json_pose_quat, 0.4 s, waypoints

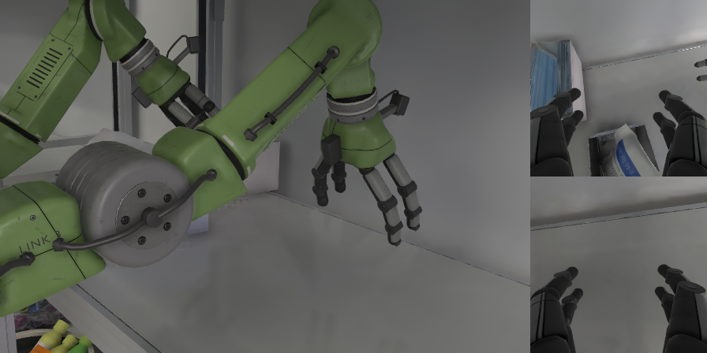R 682 -189 95, 39 10 -91, -3 -99 -13, 114, tips 18 -66 148, 18 64 148, -18 64 148, -18 -64 148. L 647 117 151, 63 -25 -73, -31 -95 5, 112, tips 18 65 148, 18 -62 147, -18 -62 147, -18 62 147. Camera 79 -654 335, 65 72 -26, 75 -66 4
{"right": {"position": [0.682, -0.189, 0.095], "rotation": [0.059, -0.978, 0.029, -0.198], "gripper": 0.114, "thumb": [0.018, -0.066, 0.148], "index": [0.018, 0.064, 0.148], "middle": [-0.018, 0.064, 0.148], "ring": [-0.018, -0.064, 0.148]}, "left": {"position": [0.647, 0.117, 0.151], "rotation": [0.082, 0.921, -0.137, 0.355], "gripper": 0.112, "thumb": [0.018, 0.065, 0.148], "index": [0.018, -0.062, 0.147], "middle": [-0.018, -0.062, 0.147], "ring": [-0.018, 0.062, 0.147]}}

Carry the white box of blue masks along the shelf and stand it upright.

{"right": {"position": [0.710, -0.147, 0.102], "rotation": [0.024, -0.958, 0.033, -0.282], "gripper": 0.122, "thumb": [0.018, -0.069, 0.146], "index": [0.018, 0.069, 0.146], "middle": [-0.018, 0.069, 0.146], "ring": [-0.018, -0.069, 0.146]}, "left": {"position": [0.658, 0.200, 0.180], "rotation": [-0.041, 0.885, -0.048, 0.461], "gripper": 0.116, "thumb": [0.018, 0.066, 0.146], "index": [0.018, -0.066, 0.146], "middle": [-0.018, -0.066, 0.146], "ring": [-0.018, 0.066, 0.146]}}
